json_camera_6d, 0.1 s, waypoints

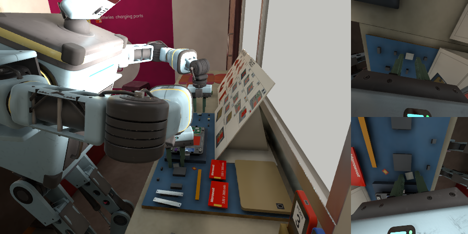R 2 151 742, 4 91 41, -99 8 -8, 29. L 118 -36 1107, 4 91 40, 98 4 -18, 31. Base. Camera 460, -4 -91 -40
{"right": {"position": [0.002, 0.151, 0.742], "rotation": [0.106, 0.399, -0.911, -0.993, 0.083, -0.079], "gripper": 0.029}, "left": {"position": [0.118, -0.036, 1.107], "rotation": [0.183, -0.403, 0.897, 0.982, 0.036, -0.184], "gripper": 0.031}, "base": [0.000, 0.000, 0.000]}

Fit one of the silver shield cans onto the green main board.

{"right": {"position": [0.002, 0.150, 0.742], "rotation": [0.113, 0.398, -0.910, -0.993, 0.087, -0.085], "gripper": 0.016}, "left": {"position": [0.118, -0.036, 1.107], "rotation": [0.183, -0.404, 0.896, 0.982, 0.039, -0.183], "gripper": 0.031}, "base": [0.000, 0.001, 0.000]}
